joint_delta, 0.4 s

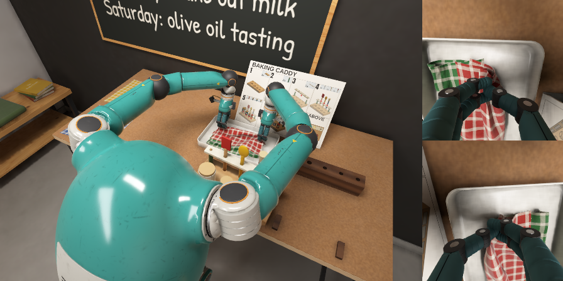R joints 102 38 -74 55 93 -91 -143, 610 -135 40, -12 0 -99, -99 -4 12, 0, tips 0 1 142, 12 0 142, -12 11 147. L joints 105 30 -75 54 -87 91 48, 594 59 44, -12 0 -99, 99 3 -12, 0, tips 0 -5 140, 12 -9 145, -12 -6 144. Torso joints 419. Base. Camera -195 -326 828, 61 35 -71, 50 -87 0

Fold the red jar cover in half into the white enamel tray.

R500500500500500500500522t500477505i500518504m500508500 L500500500501500500500521t500528505i500490502m500488503 B500500500
